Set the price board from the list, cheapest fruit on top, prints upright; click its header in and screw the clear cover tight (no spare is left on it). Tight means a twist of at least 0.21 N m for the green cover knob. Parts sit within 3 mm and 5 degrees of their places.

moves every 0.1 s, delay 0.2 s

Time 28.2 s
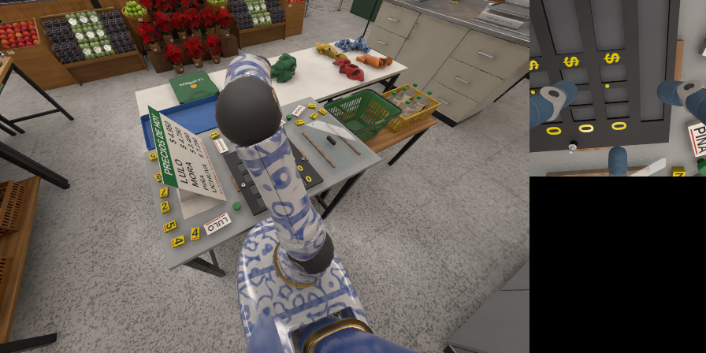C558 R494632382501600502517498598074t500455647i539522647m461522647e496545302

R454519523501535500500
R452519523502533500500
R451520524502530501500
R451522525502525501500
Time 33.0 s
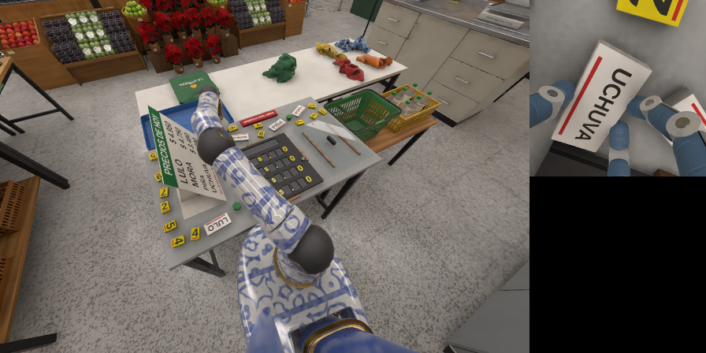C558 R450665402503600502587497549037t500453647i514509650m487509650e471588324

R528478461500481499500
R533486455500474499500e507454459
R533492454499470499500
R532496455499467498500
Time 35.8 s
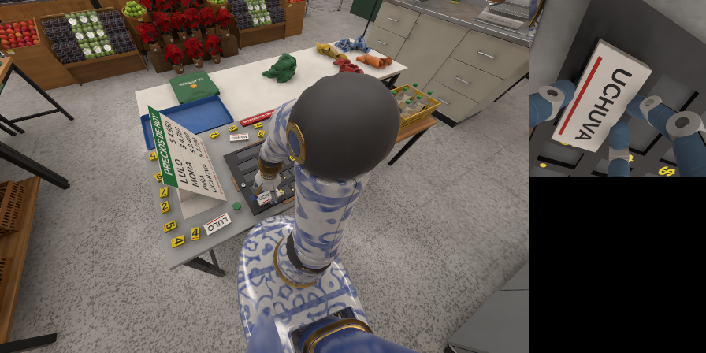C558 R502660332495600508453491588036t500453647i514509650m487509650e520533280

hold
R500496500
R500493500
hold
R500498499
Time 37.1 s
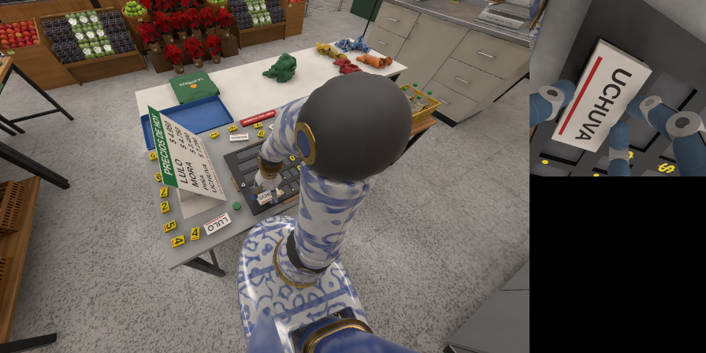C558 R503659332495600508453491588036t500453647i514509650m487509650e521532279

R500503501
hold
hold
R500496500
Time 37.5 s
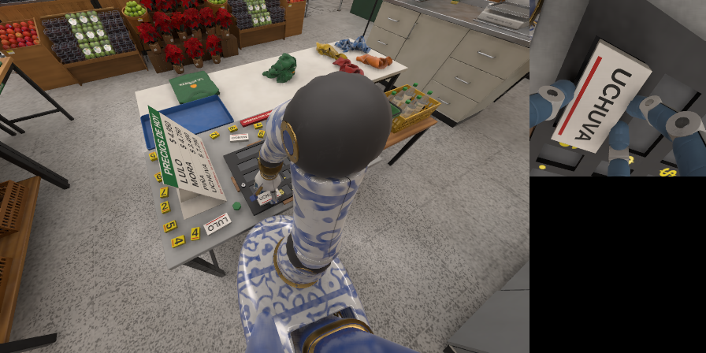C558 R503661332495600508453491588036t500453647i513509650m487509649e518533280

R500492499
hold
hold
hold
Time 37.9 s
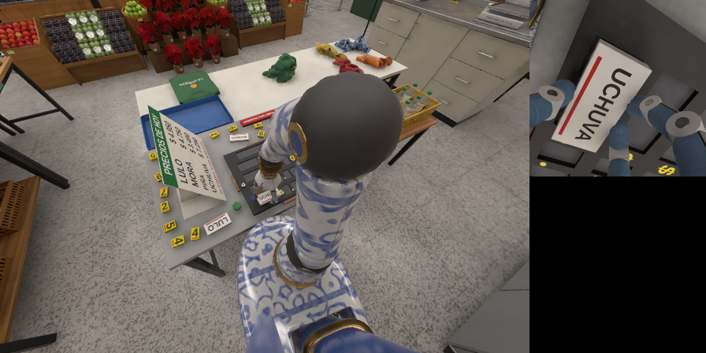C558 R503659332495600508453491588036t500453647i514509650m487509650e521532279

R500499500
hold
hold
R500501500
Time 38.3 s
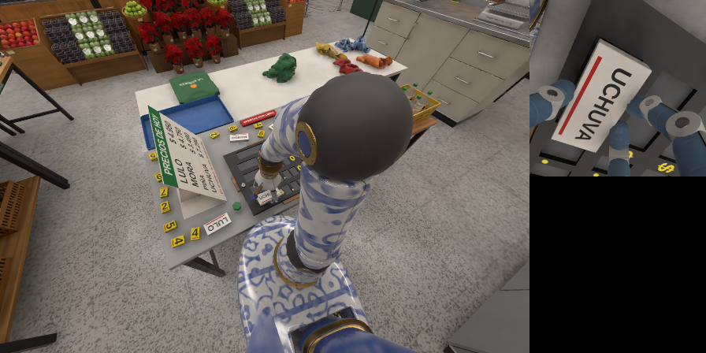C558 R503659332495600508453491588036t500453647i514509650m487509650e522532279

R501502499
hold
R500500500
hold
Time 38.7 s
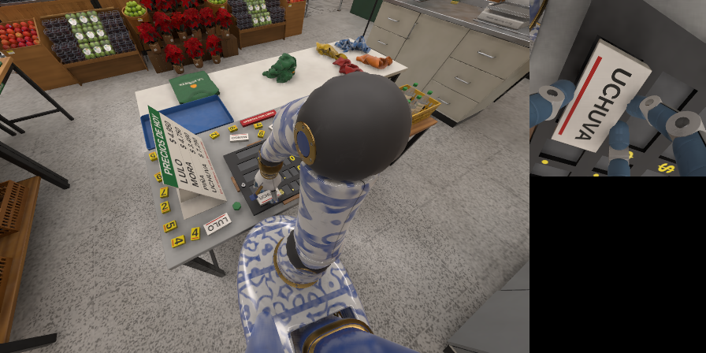C558 R503659332495600508453491588036t500453647i514509650m487509650e521532279

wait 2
R500502500
R500504501500499499500
hold
R500500500500500500500
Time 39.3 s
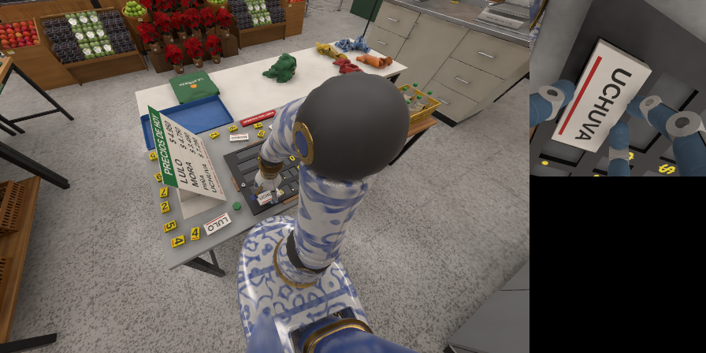C558 R503660332495600508453491588036t500453647i514509650m487509650e521533279

hold
R500500500
hold
hold
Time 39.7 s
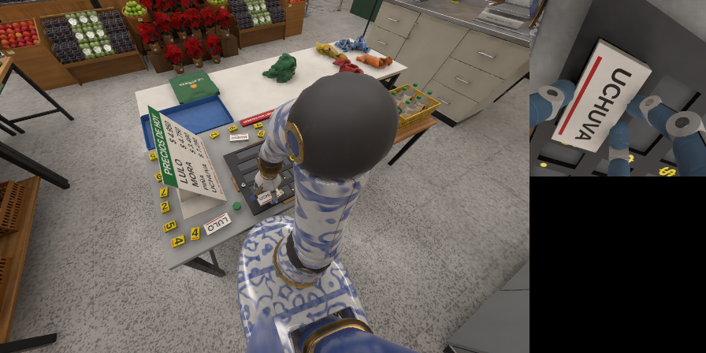C558 R503660332495600508453491588036t500453647i514509650m487509650e519533280

R500496500
R500493500
R501494500
hold
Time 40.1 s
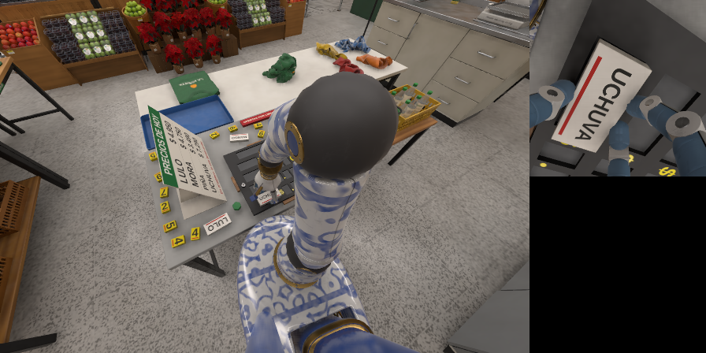C558 R503660332496600508453491588036t500453647i514509650m487509650e520533279

hold
hold
R500502500
R499503499500501500500
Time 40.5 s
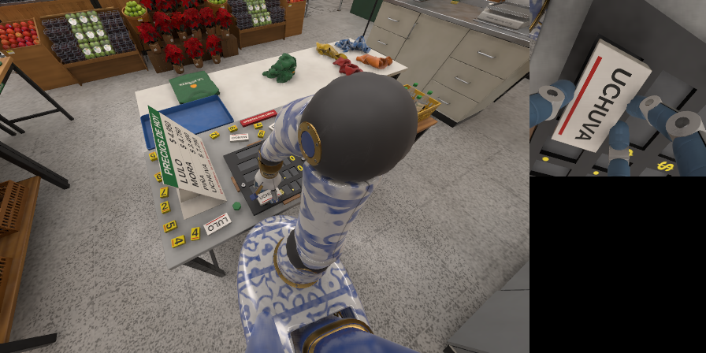C558 R503658332495600508453491588036t500453647i514509650m487509650e522532279

R499504499
R500504500
R500503501
hold
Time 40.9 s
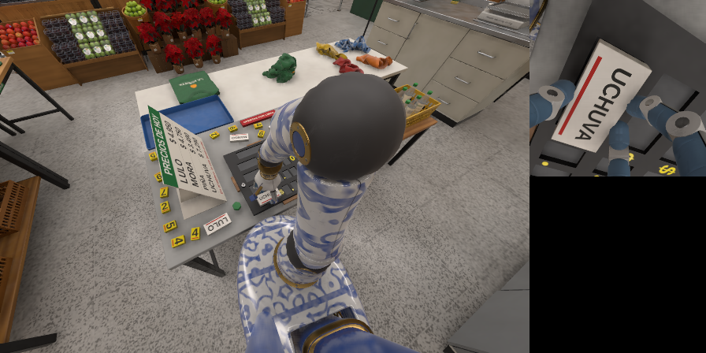C558 R503660332496600508453491588036t500453647i514509650m487509650e520533279

hold
hold
R500496500
R500492500
hold
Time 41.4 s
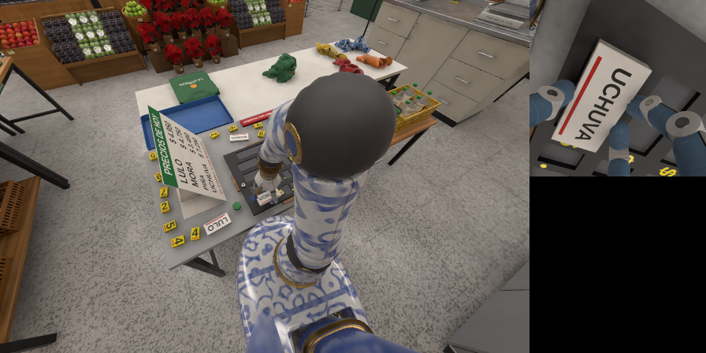C558 R503661332496600508453491588036t500453647i514509650m487509650e519533280

hold
R500500500
hold
hold
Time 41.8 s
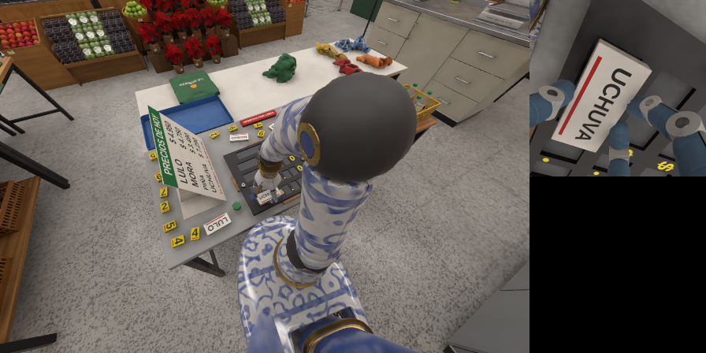C558 R503659332495600508454491588036t500453647i514509650m487509650e522532279

R499500502 B498500500
R498500506 B495500500
R498499508 B491500500
R497499510 B489500500
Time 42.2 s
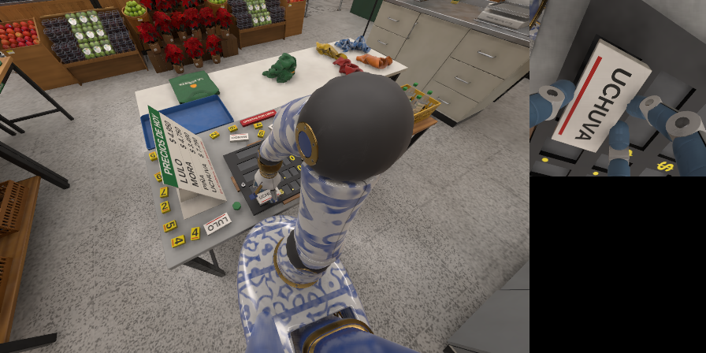C558 R502659332496600508453491588036t500453647i514509650m487509650e522532279

R497499511 B488500500
R497500511e484503505 B488500500
R497500509 B490500500
R498500506 B493500500
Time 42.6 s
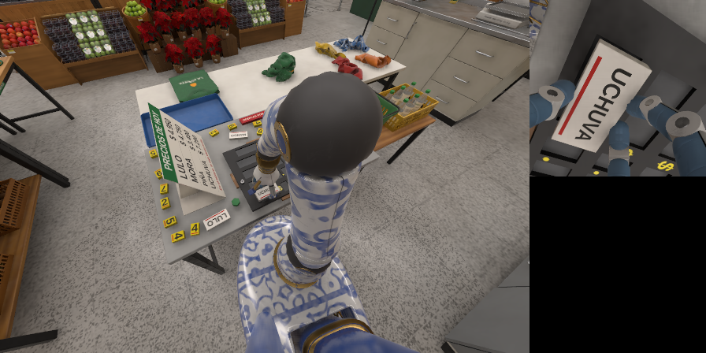C558 R501658337496600507454491588036t500453647i514509650m487509650e517533281

hold
hold
hold
R500502499
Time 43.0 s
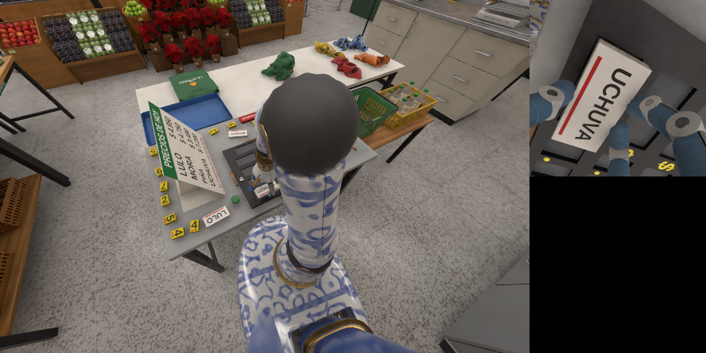C558 R500659339495600508453491588036t500453647i514509650m487509650e513534282

R501504499501500500500
R501505499
R500504499
R500505500
R500505500
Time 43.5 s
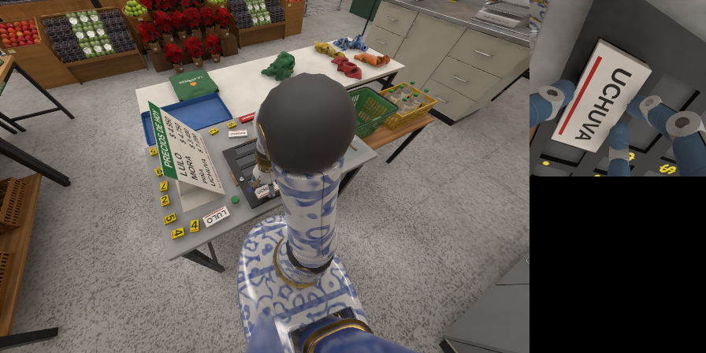C558 R501660339496600508453490588036t500453647i514509650m487509650e512534282

R500503500
hold
Rt500499500
hold
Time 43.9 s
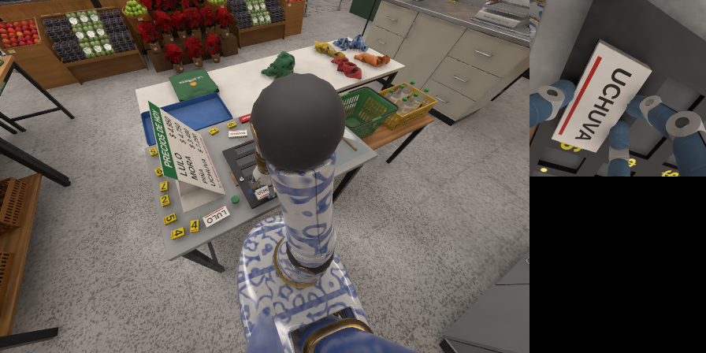C558 R500662339496600508453491588036t500453647i514509650m487509650e510535284

Rt500492500i502502500m498502500
Rt500489499i503504500m497504500
Rt500488499i502504500
Ri501502500
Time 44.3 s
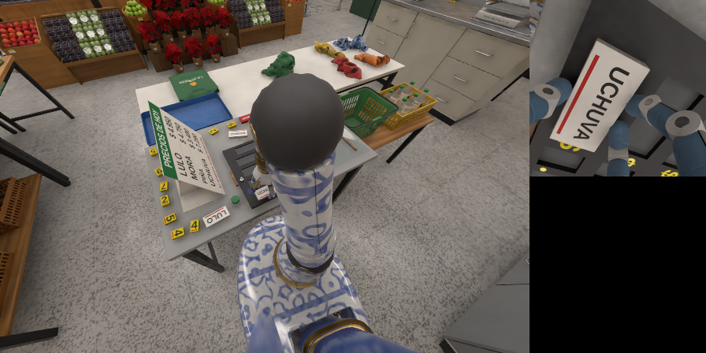C558 R500662339496600508453491588040t500448647i514509650m486509649e510535284

Rt500502500i502500499m499500499
Rt500506501i504500500m497500500
Ri504501500m496500500
Rt500503500i503501499m497500499
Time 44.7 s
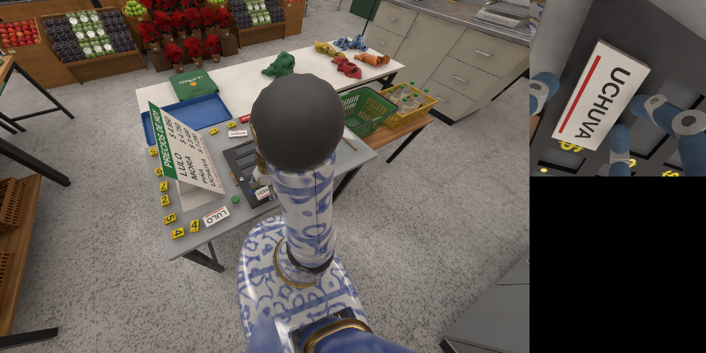C558 R500662339496600508453490588049t500441646i516511650m484511649e510535284

Rt500502500i502501499
Rt500502500i501500499m500500499
Rt500501500i499499499m501499499
Ri498499498
hold
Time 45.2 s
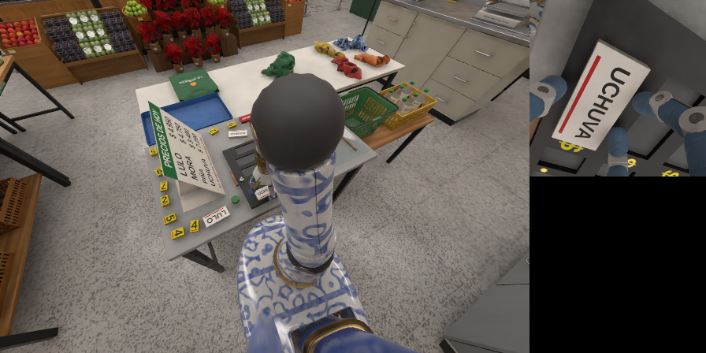C558 R500662339496600508453490588048t500446647i518511647m482510647e510535284

R500499500
R500494500
R499487499500499500500
R490482492500497501500
R479481483499493500500
R468487474499482499500
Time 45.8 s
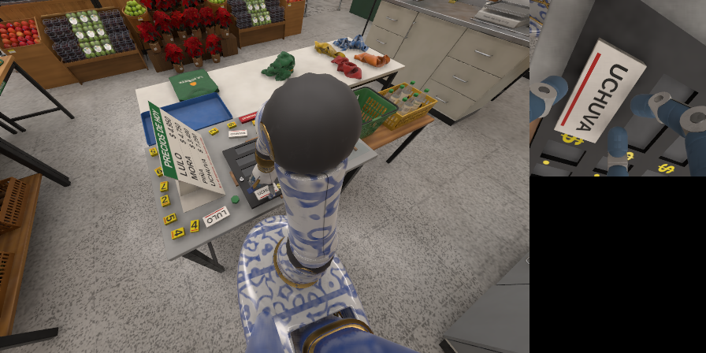C558 R500658338495600508453490587048t500446647i518511647m482510647e513534282

R461493469499471499500
R461497469499464500500
R465499471499461500500
R469501474499459500500
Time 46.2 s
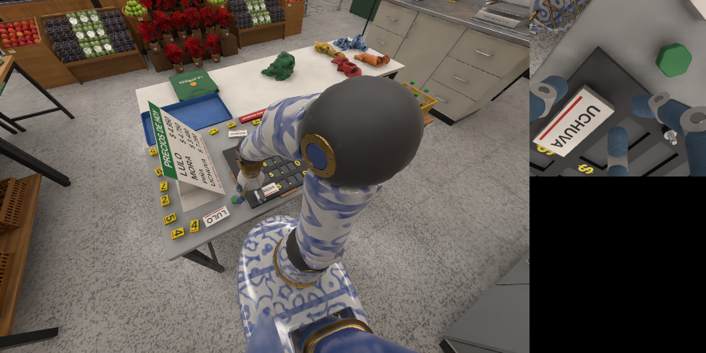C558 R486654327494600506428492569048t500446647i518511647m482510647e523532277

R471501476499457499500
R473501478499456499500
R475501480499457499500
R477502482499457500500
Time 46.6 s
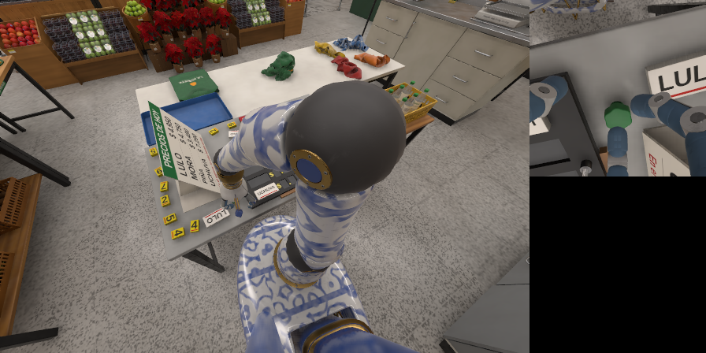C558 R473654315494600501401494515048t500446647i518511647m482510647e519532276

R478503482500457499500
R478503483500457499500
R478503484500457499500e481504495
R478503484500457500500e482504494
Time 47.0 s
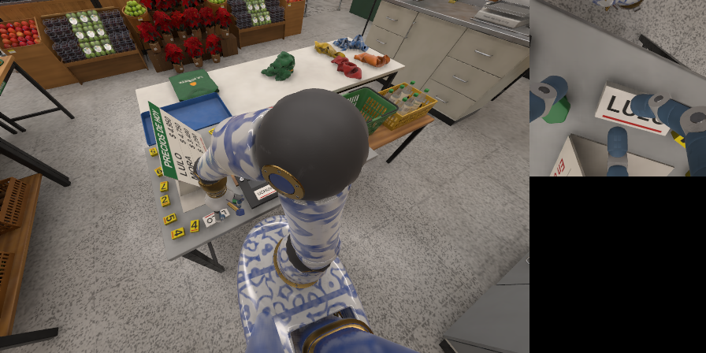C558 R463655307496600498412496454048t500446647i518511647m482510647e512533274

R478504484501457500500
R476504485501457500500
R474502486501458500500
R470500485501459500500
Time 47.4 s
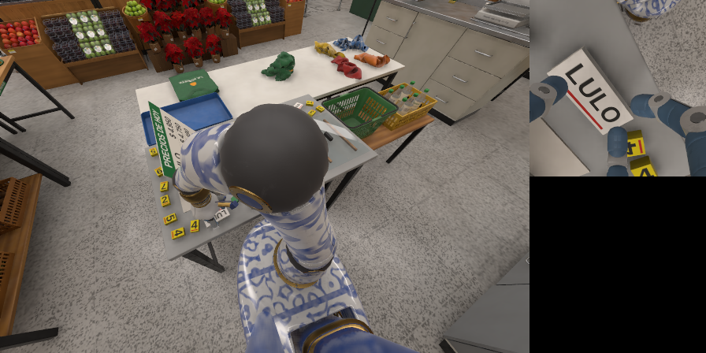C558 R454657300499600497456497410048t500446647i518511647m482510647e504535272

R468501486501461500500
R470507490500473501500
R476512493500487501500
R487509496500496501500
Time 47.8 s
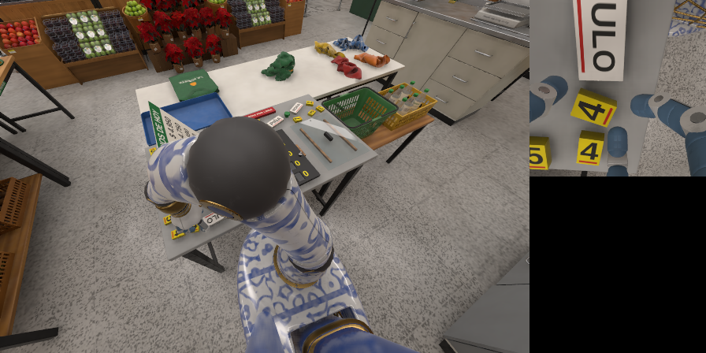C558 R441658294501600499513498401048t500446647i518511647m482510647e496538272

R496503499
hold
hold
R501503499
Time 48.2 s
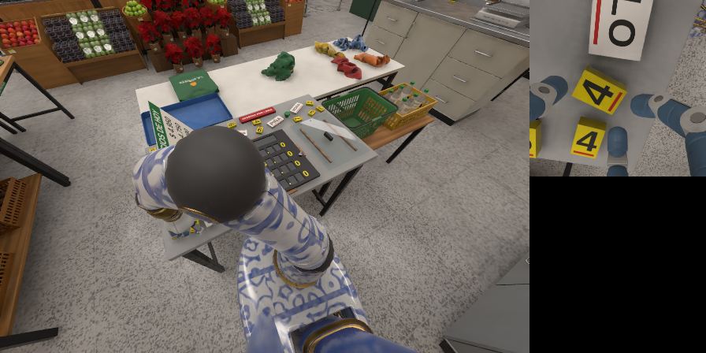C558 R436661292501600499520498402048t500446647i518511647m482510647e490541272

R502506498
R501509498
R500510499
R500509500
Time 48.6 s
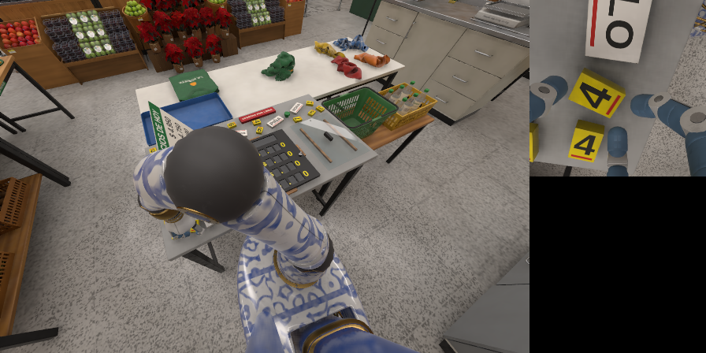C558 R437663292501600499519498402048t500446647i518511647m482510647e490541272

R500508500
Re497502497
R500501500
hold
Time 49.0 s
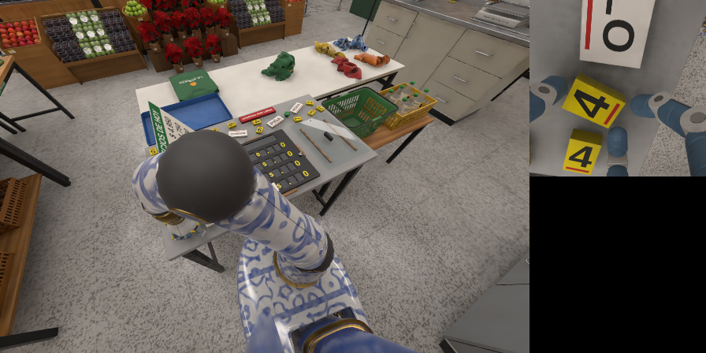C558 R437666292501600498519498402048t500446647i518511647m482510647e487543272

hold
Rt500505500i497498500m503498500
hold
Rm503498500
Ri497498500m503498500
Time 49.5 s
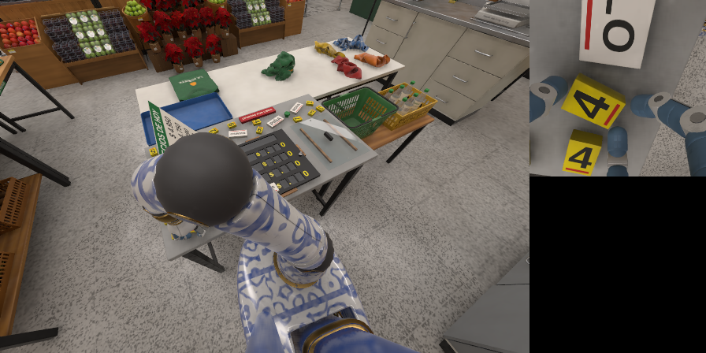C558 R437666292501600499519498402046t500447647i517510647m483510647e487543271

Rt500502500i497498500m503499500
Rt500503500m503499500
Rt500504500i497498500m503498500
Rt500504500m503498500
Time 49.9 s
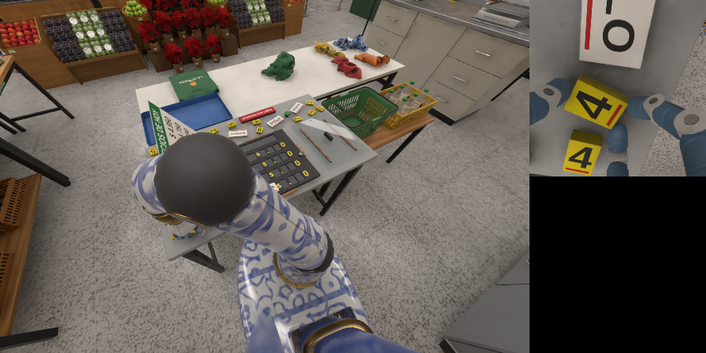C558 R437666292501600499519498402039t500450647i514508647m486509648e487543271

Rt500504500i497497500m503497500
Rm503496499
Ri498496500
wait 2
R500495500
R502488501500501501500
R511479504500506501500
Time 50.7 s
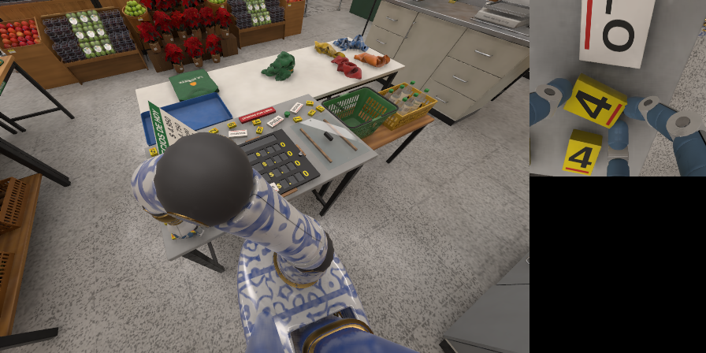C558 R437666292501600499519498402036t500451647i512507649m488508649e487543271

R520475508500514500500
R527478512500526499500
R530483515500538499500
R528486515500545500500
